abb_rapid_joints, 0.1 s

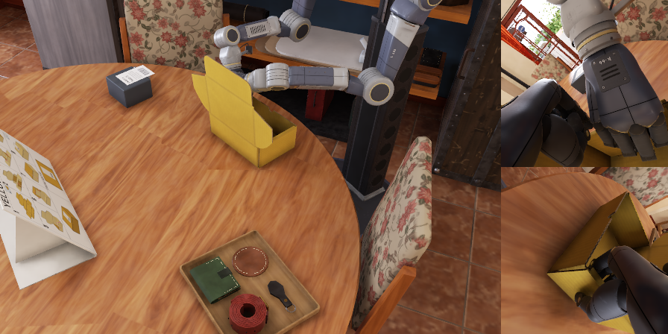R joints 15 18 -20 78 39 -85 -105, 476 -108 42, 32 -3 -95, -23 97 -11, 4, tips 15 40 122, 20 59 124, 4 58 123, -12 57 121, -28 59 110. L joints -4 24 -22 74 52 -49 -60, 529 -88 118, 27 -31 -91, -32 86 -39, 0, tips 21 -44 80, 17 -48 125, 6 -43 77, -10 -40 67, -22 -39 60. Torso joints 659. Base. Camera 1182 1053 1038, -41 -61 -68, -84 54 2
T_ROB_R: MoveAbsJ [14.7,18.3,-20.2,78.0,39.4,-84.5,-105.3], vmax, fine, tool0;
T_ROB_R: g_MoveTo 3.9;
T_ROB_R: Set_thumb [15.2,39.9,122.2];
T_ROB_R: Set_index [20.5,59.4,124.3];
T_ROB_R: Set_middle [4.2,58.2,123.3];
T_ROB_R: Set_ring [-12.2,57.3,121.2];
T_ROB_R: Set_little [-27.6,58.9,109.5];
T_ROB_L: MoveAbsJ [-4.1,23.5,-22.2,73.6,51.6,-49.5,-60.0], vmax, fine, tool0;
T_ROB_L: g_MoveTo 0.0;
T_ROB_L: Set_thumb [20.8,-43.9,80.3];
T_ROB_L: Set_index [17.1,-48.0,124.5];
T_ROB_L: Set_middle [6.1,-42.6,76.7];
T_ROB_L: Set_ring [-10.3,-39.8,66.7];
T_ROB_L: Set_little [-22.4,-38.8,59.9];
Set_torso [658.6];
Set_base [0.0,0.0,0.0];

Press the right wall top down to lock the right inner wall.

T_ROB_R: MoveAbsJ [14.6,18.3,-20.3,77.1,39.3,-83.9,-105.6], vmax, fine, tool0;
T_ROB_R: g_MoveTo 0.0;
T_ROB_R: Set_thumb [16.2,56.4,115.7];
T_ROB_R: Set_index [20.5,49.9,121.3];
T_ROB_R: Set_middle [4.3,53.8,121.4];
T_ROB_R: Set_ring [-12.1,56.1,121.0];
T_ROB_R: Set_little [-27.8,59.3,109.5];
T_ROB_L: MoveAbsJ [-4.8,23.9,-22.1,70.5,52.8,-47.2,-61.8], vmax, fine, tool0;
T_ROB_L: Set_thumb [20.2,-43.8,80.2];
T_ROB_L: Set_index [16.8,-48.0,124.5];
T_ROB_L: Set_middle [6.1,-42.8,75.3];
T_ROB_L: Set_ring [-10.3,-39.9,67.2];
T_ROB_L: Set_little [-22.1,-38.7,59.9];
